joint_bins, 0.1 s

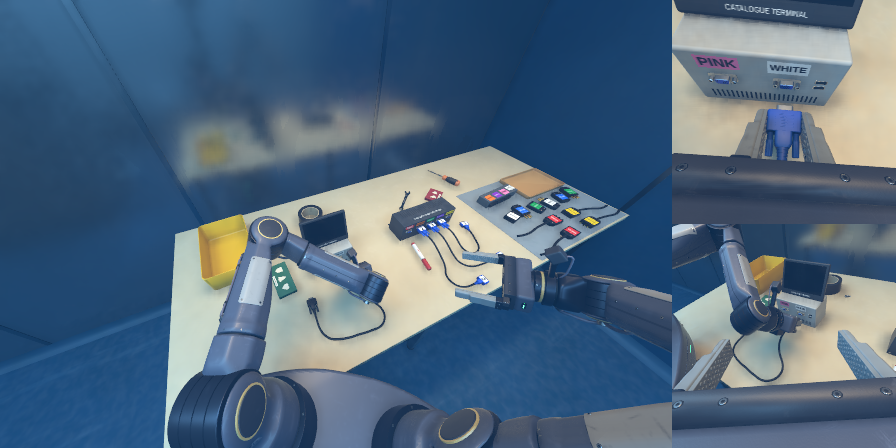R joints 46 11 11 113 49 77 50, 390 -240 1144, 31 89 -34, 94 -34 -3, 110. L joints 6 83 48 104 52 -101 133, 515 60 903, 63 43 -64, 56 -83 0, 33. Torso joints 589. Base. Camera 53 12 1605, 69 12 -71, 17 -99 0

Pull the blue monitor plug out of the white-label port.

128 128 128 128 128 128 128 255 128 127 129 129 129 127 128 0 128 128 128 128
